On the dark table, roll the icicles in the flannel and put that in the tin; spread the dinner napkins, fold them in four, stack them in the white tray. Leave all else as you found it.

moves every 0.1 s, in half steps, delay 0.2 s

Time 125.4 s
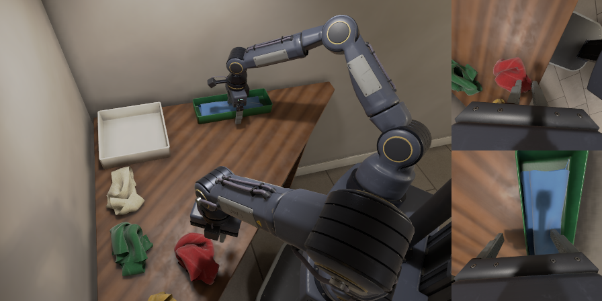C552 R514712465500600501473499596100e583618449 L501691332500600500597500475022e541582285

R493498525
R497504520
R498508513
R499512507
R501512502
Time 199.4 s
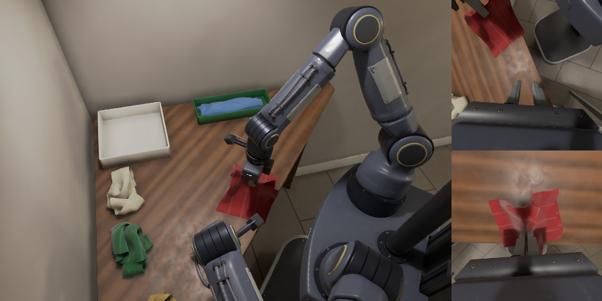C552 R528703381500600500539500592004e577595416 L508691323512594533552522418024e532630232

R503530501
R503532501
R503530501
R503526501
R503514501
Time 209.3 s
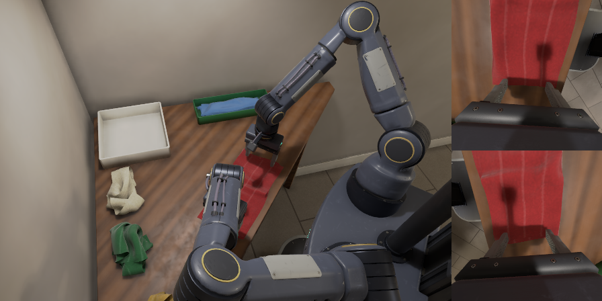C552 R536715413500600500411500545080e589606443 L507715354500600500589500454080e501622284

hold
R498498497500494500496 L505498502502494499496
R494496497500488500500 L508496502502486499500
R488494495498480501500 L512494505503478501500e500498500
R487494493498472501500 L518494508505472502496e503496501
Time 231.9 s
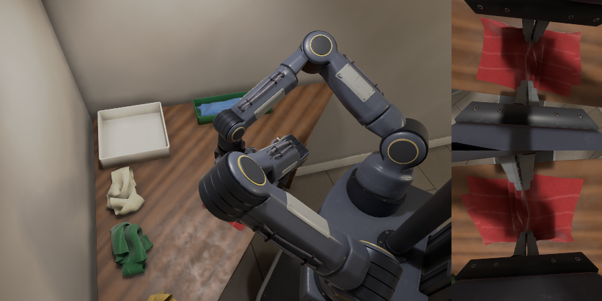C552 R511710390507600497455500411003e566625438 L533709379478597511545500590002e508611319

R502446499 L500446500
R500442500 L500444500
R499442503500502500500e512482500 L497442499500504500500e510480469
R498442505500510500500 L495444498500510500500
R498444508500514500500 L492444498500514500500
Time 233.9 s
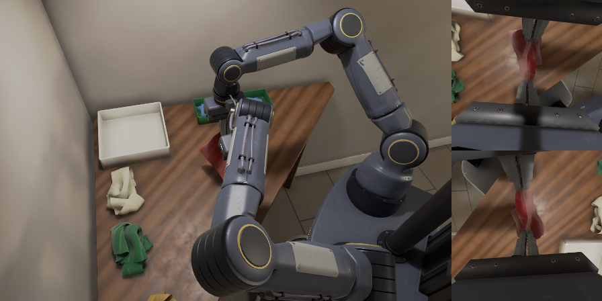C552 R505675404502600493405500470003e577608436 L512674381493597523595499531002e507609289

R503498501500502500500
R502498499
hold
hold
hold
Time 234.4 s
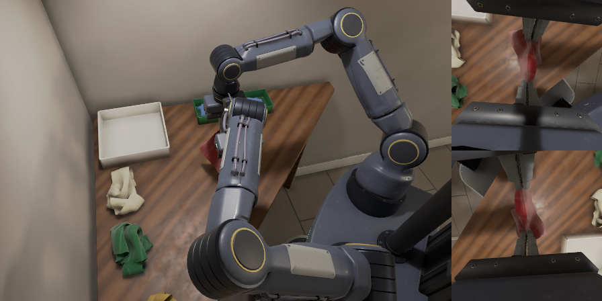C552 R505674404502600493404500473003e577608435 L511674381494597524596500527002e506611289

hold
hold
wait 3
B501500500
B509500500
B523500500
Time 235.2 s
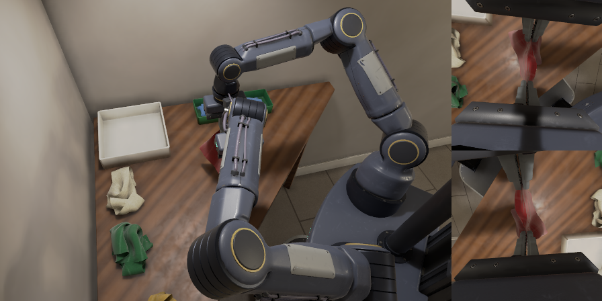C552 R505675404502600493404500473003e577608435 L511674381494597524596500527002e506611289

B538500500
B547500499
B551500499
B549500500
B540500500
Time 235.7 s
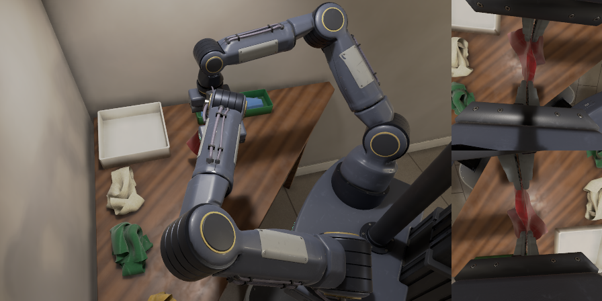C552 R492675412502600493404500473003e564608443 L498674388494597524596500527002e493611297

B526500500
B511500500
hold
hold
hold
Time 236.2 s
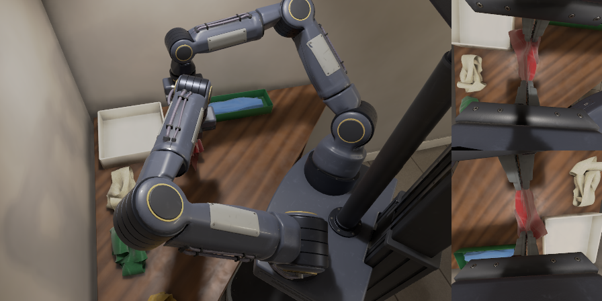C552 R476675421502600493404500473003e549608452 L482674397494597524596499527002e477611306

hold
hold
hold
hold
hold
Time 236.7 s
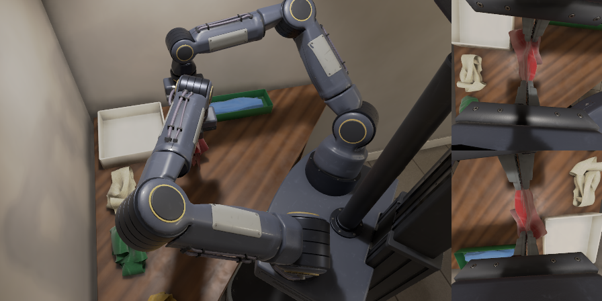C552 R476675421502600493404500473003e549608452 L483674397494597524596500527002e478611306

hold
hold
hold
hold
hold
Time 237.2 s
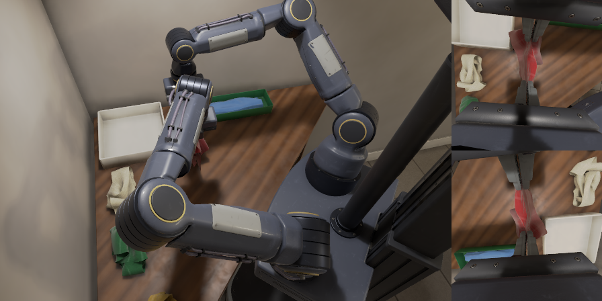C552 R476675420502600493404500473003e549608452 L483674397494597524596500527002e478611306

hold
hold
hold
hold
hold
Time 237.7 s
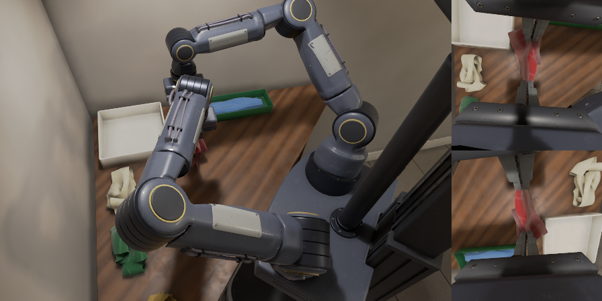C552 R476675420502600493404500473003e549608452 L483674397494597524596500527002e478611306

hold
hold
hold
hold
R489490501500500504500 L489490501500500504500
R474480503500500512500 L474480503500500512500
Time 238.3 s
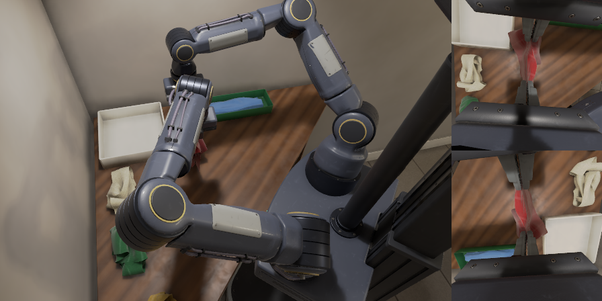C552 R476675420502600493404500473003e549608452 L483674397494597524596500527002e478611306

R457468506502500520500 L459468505500502521500
R443462509501502527500 L445462508501502527500
R436466513501502530500 L434466514501502530500e507490512
R431474521501502530500 L428474520499502531500e500498521
R425486526499502531500 L426486523499502531500e495502528
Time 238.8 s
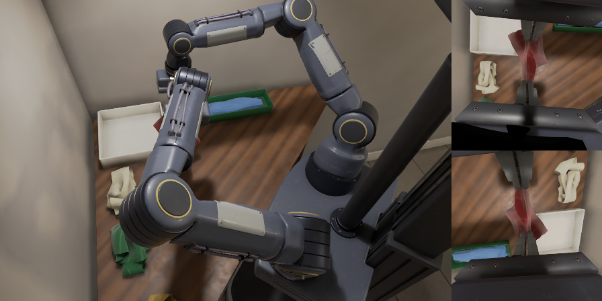C552 R465668422486599494405484474003e548607450 L472667399478594524595515526002e480607307

R424494529497502531500 L426494528499502531500e493504532
R425498531496502530500 L427498530496502530500e491508537
R427500530496502530500 L427500530496502530500e491512537
R427502530498504529500 L427500530498502529500e490516535
R425502531498504529500 L425502531498502529500e488518536
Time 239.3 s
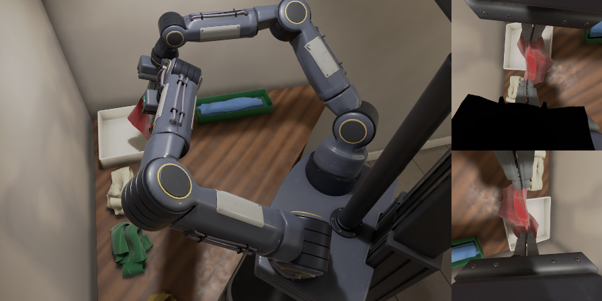C552 R446665429461592492411461476003e545611452 L453665405455587523589539524002e479608314

R427502530496502530500 L427502530497502527500e489518538
R427502530496502530500 L425502531496504530500e489520538
R432504527498504529500 L432506527498504529500e489524534
R437510522497504527500 L438512521499502526500
R450520512497502523500 L448520513498500522500
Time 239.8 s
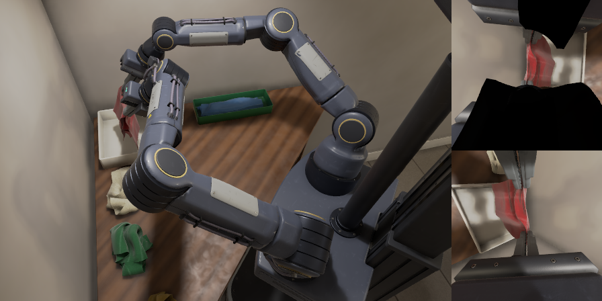C552 R423666438436577491426436480003e538623453 L430666415433571522574564519002e476614325

R460526507497500515500 L460528507498500517500
R469532499498500513500 L471534498498500513500
R477536492497500511500 L475536493497500511500
R482532492498500508500 L482534492498500508500
R485524494499500507500 L485526494498502505500
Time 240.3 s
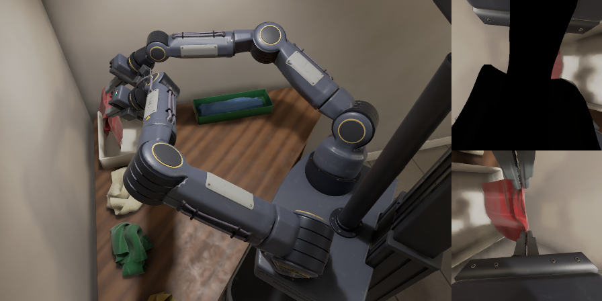C552 R412672441425565490437425482003e534631453 L418672417423560521563575518002e474618329

R494512497 L493512495
R501504497 L501502497499500503500
R503498498498500501500 L504498500
hold
hold
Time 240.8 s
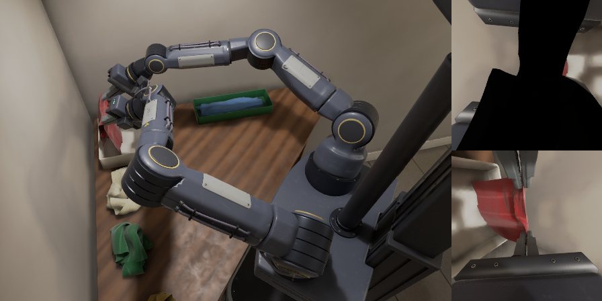C552 R408678440422561489441421483003e532635453 L415678416420556520559579516002e473621330

hold
hold
hold
hold
hold
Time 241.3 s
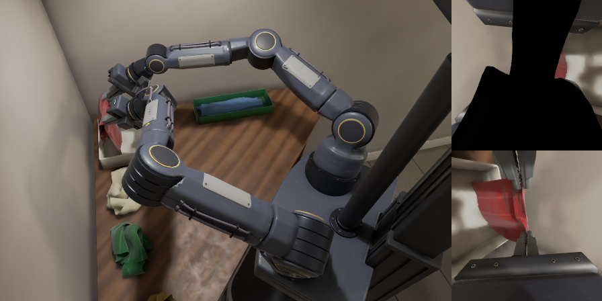C552 R408678440422561488441421483003e532636453 L415678416420556520559579516002e473621330

hold
hold
hold
R490490499 L489490497
R477482497 L476482495e495508496
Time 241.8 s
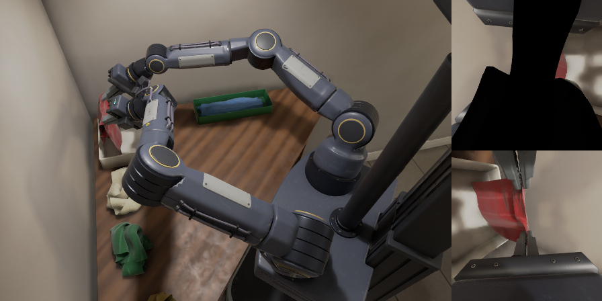C552 R408678440422561488441421483003e532636453 L415678416420556520559579516002e473621330

R470486492 L470486492
R470494492 L470494492
R475506493 L475504493
R486514496 L486514496
R503518501 L500520500
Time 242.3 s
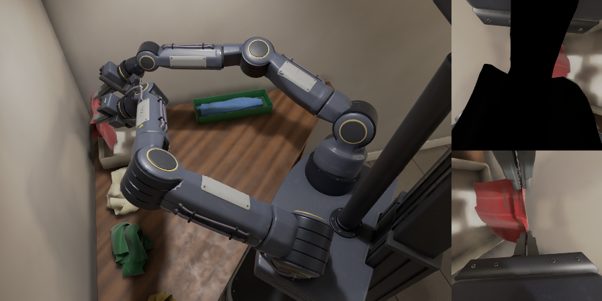C552 R402676438422561488441421483003e526639447 L408676415420556520559579516002e472622329

R515518503 L515520503
R527518508 L529518507
R534518508 L532518507
R537520509502500499500 L534520508501500497500
R537524509501500497500 L537522509
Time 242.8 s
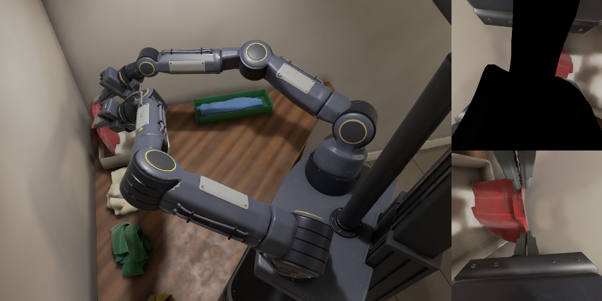C552 R403682439422561489441421483003e527641448 L409681415420556520559579516002e471624330

R534524508500500496500 L535524510501500497500
R534526508502500495500 L534526508501500497500e494516510
R534526508502500495500e519500521 L534528508502500495500
R533528509502500495500e518504520 L533528506502500492500
R533528509503500494500e513502515 L533528509502500492500
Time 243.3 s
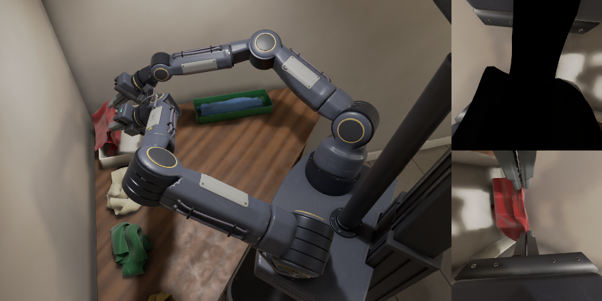C552 R412688441423563489439423483003e534637456 L418688418421558520561577517002e471626333

R532528507502500492500e513498511 L532528507502500495500
R532528507502500492500e510500510 L532528507502500495500
R532530507502500492500e509500508 L531530506502500492500
R529526507502500492500e506500506 L529526507503500489500
R526524506503500489500 L526526506503500489500
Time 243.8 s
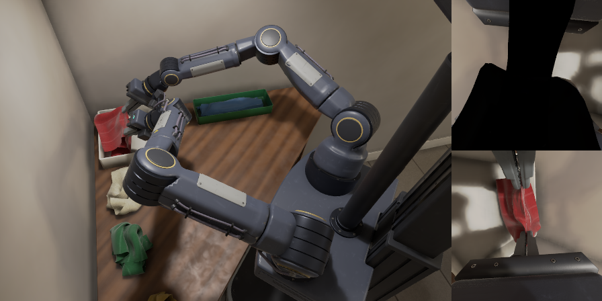C552 R420697444428568490434427481003e538636460 L427696420425563522566573518002e470629335

R526524506505500488500 L526524506503500489500
R526524506503500489500 L526524506503500489500
R524522505502500487500 L524522505504500486500
R524524505504500486500 L524522505504500486500
R524522505505500488500 L521522504503500489500
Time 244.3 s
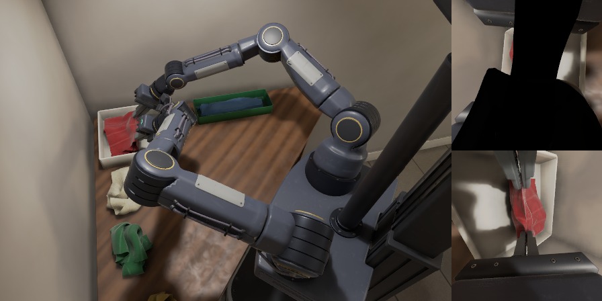C552 R428705446436576493426436479003e540635462 L435704423433570524574564520002e469633336

R521520504503500489500 L523522503503500489500
R518518504503500489500 L521518504503500489500
R518518504503500489500 L518518504503500489500
R518518504503500489500 L515516503503500489500
R515516503504500491500 L515514503504500491500
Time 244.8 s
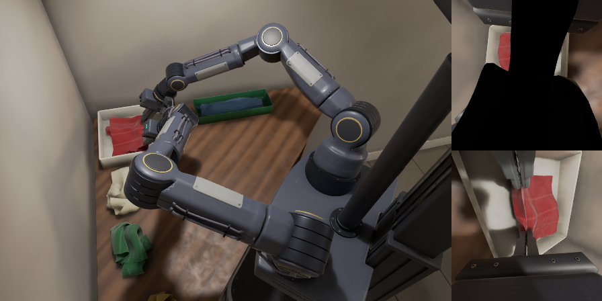C552 R433710447444583495420444478003e539635461 L440710424440576526580556522002e468635337

L510508501
R503500498
R502498499
hold
hold
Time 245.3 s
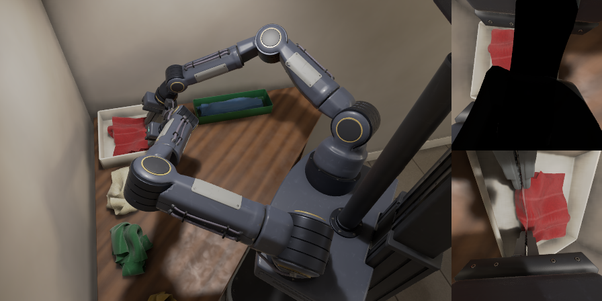C552 R436714448449586497417450476003e539636461 L443713425445579527583550523002e468637336

hold
R502498499500500500512 L501500497500500500513
hold
L502498499
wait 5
R502500499501500497500 L502500499500500496500
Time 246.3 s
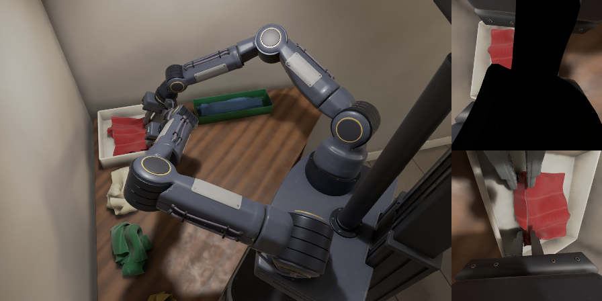C552 R436714448449586497417450476015e539636461 L443713425445579527583550523015e468637336

R504502500501500490500 L504502500501500490500e494514494
R510502501505500481500 L510504501506500483500
R515500503509500474500 L515502503509500474500
R518496504508500470500 L517496502508500470500
R518492504509500472500 L518490504509500472500
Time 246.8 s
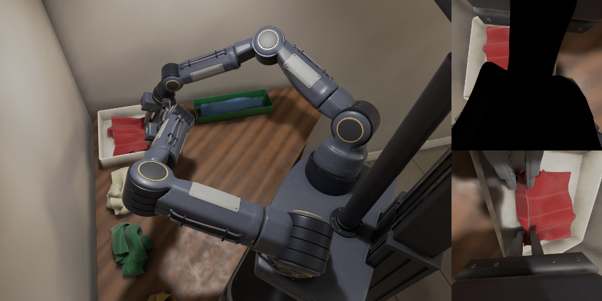C552 R437714449458591499412459475015e537636459 L444714425453584529588540524015e467639334

R517484502508500477500 L516482505508500477500
R516472500505500481500 L514472504504500482500
R512458500502500487500 L512460500500500488500
R509446500499500494500 L510446497499500494500e504480495
R508444498496500498500 L508442498496500498500e505480502
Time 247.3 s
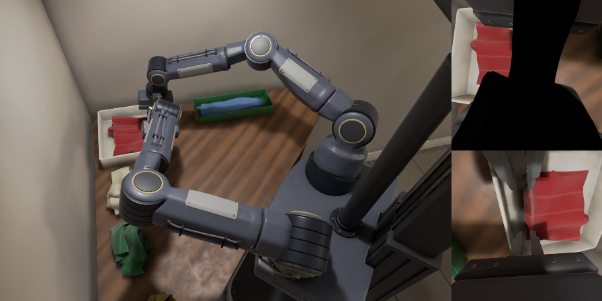C552 R441710449480598505405482473015e530635451 L448709426473590534595519526015e465640329

R506452499496500500500 L505452497e505484504
R503468498497500499500 L504470500497498499500
L502486499
R502496499 L502494499
hold
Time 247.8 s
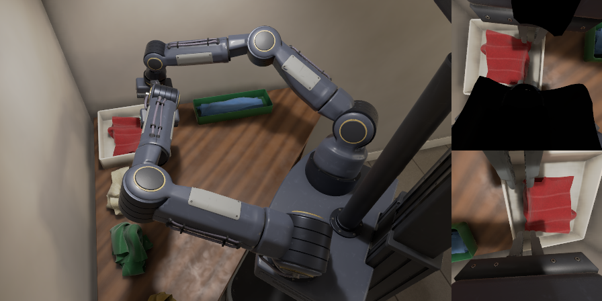C552 R442698449482598502405483473015e531631449 L449698426475591532595517527015e467635329

hold
hold
R517490502500500500515 L489496493500500500523
R534480504 L476494486
R556466505 L457490476
R571460504e561454539 L445492471500498500500
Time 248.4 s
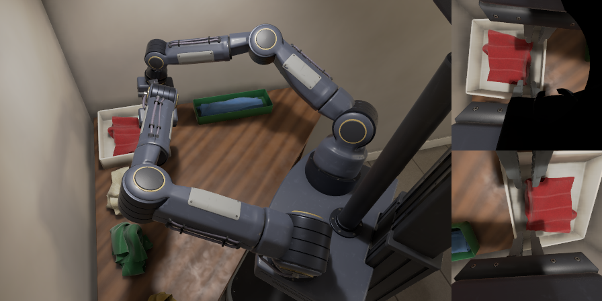C552 R446696450482598502405483474024e534628452 L446697424475591532595517527016e467635328

R566466499498502501500 L453496478501486497500
R553476496497506499500 L466500489499474494500
R545482491496506498500 L474504494498468492500
R543484487497506499500 L474506494497466490500e501512527
R544484484497506499500 L474508494497466490500e501516530
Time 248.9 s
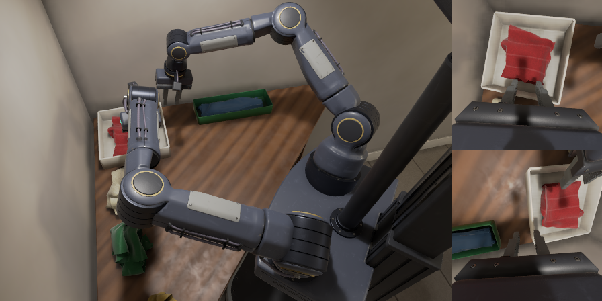C552 R460689450481598502404482476030e547618458 L435697420474592528591514539038e466635326

R542484485496506498500 L472508495498468492500e501516530
R542484485497508499500 L473508497498468492500
R544484484497508499500 L470508496498466492500
R545486486497506499500 L473508497498466492500
R543486487497506499500 L473508497498466492500
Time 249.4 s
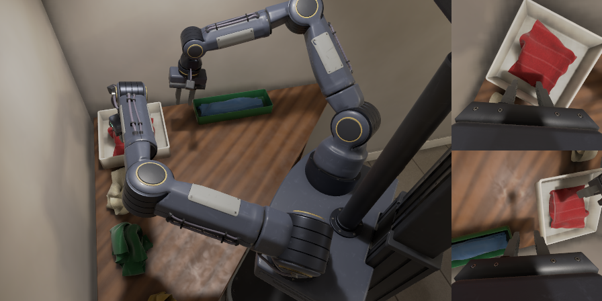C552 R472685446482598500403482483030e556610460 L427699419475595517575508566038e467638333

R544486484496506500500 L476510498497466490500
R547488485495508498500 L479514496498468492500
R553488484491512500500 L483518498499478494500
R561486482483518503500 L486518499501488497500
R567488480480522505500 L490520499
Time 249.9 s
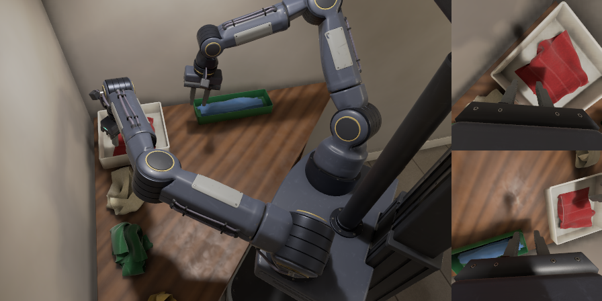C552 R484682442482598497402482491030e567603460 L420703418480598508552504586038e469642344

R573490479478524506500 L492522498500498500500
R574492481477526504500 L496526500
R570494481475524505500 L497526502
R570494481475524505500e579480481 L497526499
R568494482478524506500e574478472 L497524499
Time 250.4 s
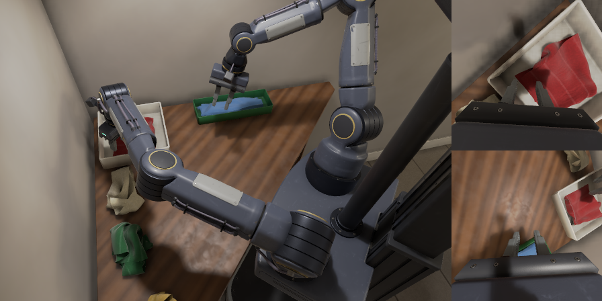C552 R504679437474595481404478519030e591593457 L417711419481598507549503587038e470647348

R553494484484518504500 L497518499
R535496489489510501500 L500512500
R518498495494504501500 L499506498
hold
L502498499
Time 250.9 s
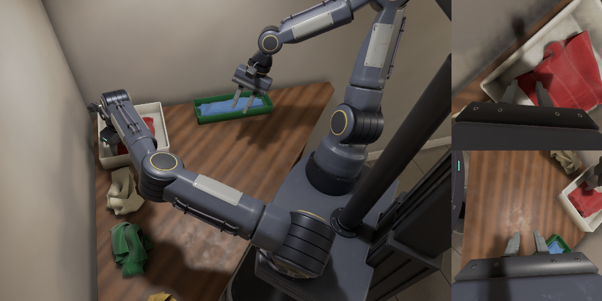C552 R516678434468591473409478536030e604588450 L416715419481598507549503587038e470650349

hold
hold
L501504497503500498500
L501510497508502498500
L501514497508502498500
L501510497507500496500
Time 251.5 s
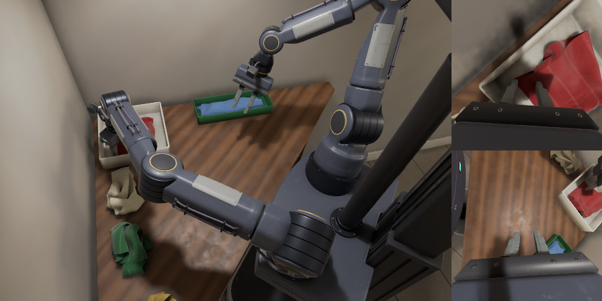C552 R517678434468590472409478536030e605588449 L416716419482598509549501587038e469650348

L502506499
hold
L502500496
hold
hold
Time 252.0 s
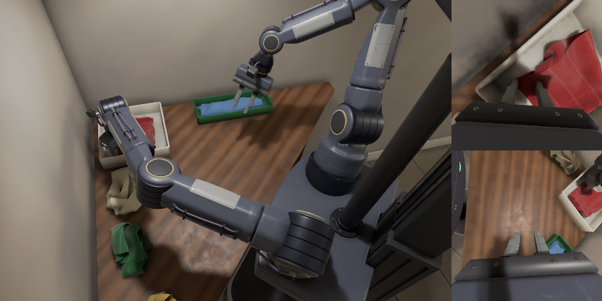C552 R517678434468591472409478536030e605588450 L416718419483598513549497587038e468652346

L501500497500500500497
L501502497500500500496
L502502499500500500508
hold
L501502497498500501497
Le501510502
hold
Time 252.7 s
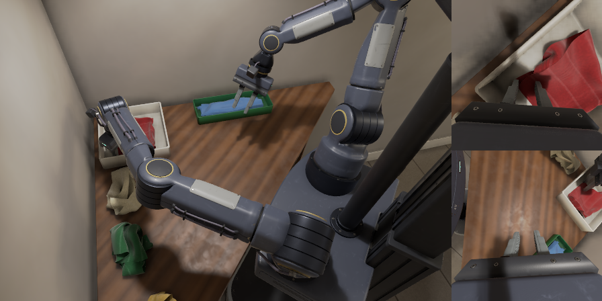C552 R517678434468591472409478536030e605588450 L416718419484598513549497587035e468652345

hold
L501502497500500500497
hold
L501502497500500500497
hold
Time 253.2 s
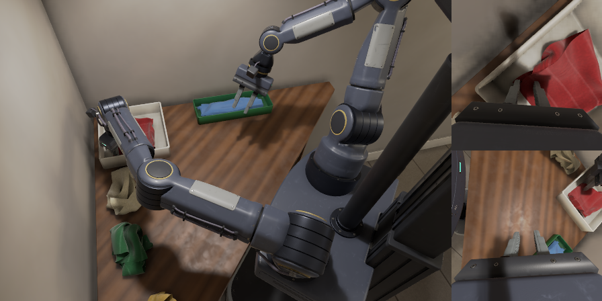C552 R517678434468590472409478536030e605588449 L416718419484598513549497587029e468653345

L501502497498500501497
hold
L501502497500500500497
hold
L500502496500500500497
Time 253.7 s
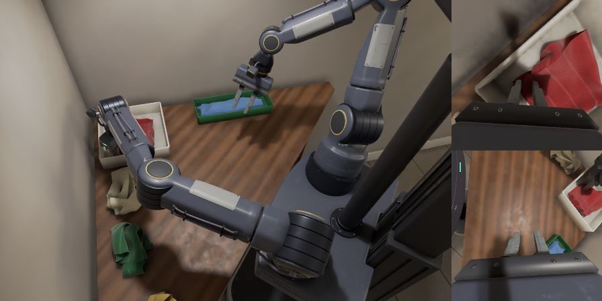C552 R517678434468591472409478536030e605588449 L416718419484598513549497587020e468653345

hold
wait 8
L501502497498500501496
hold
hold
hold
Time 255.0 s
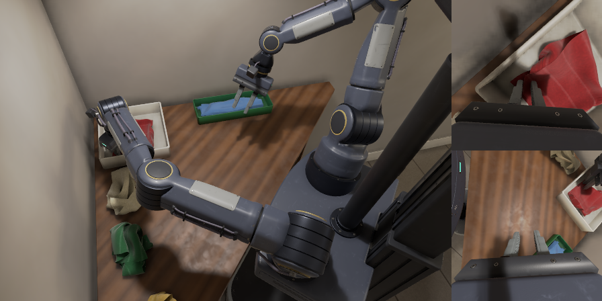C552 R517678434468591472409478536030e605588449 L416718419484598513549497587017e468653345

L499504498500500500496
hold
L501502497501500502497
hold
L500504496498500501497
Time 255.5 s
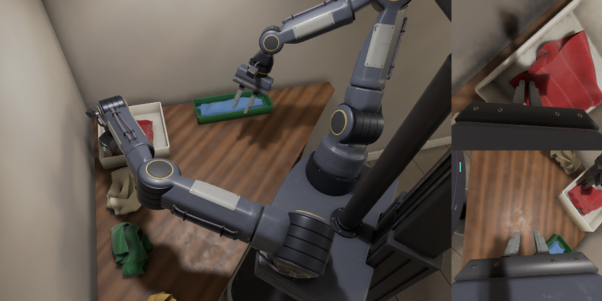C552 R517678434468591472409478536030e605588449 L416718419484598513549496587003e468653345

hold
hold
L501504497500500500505
hold
hold
hold
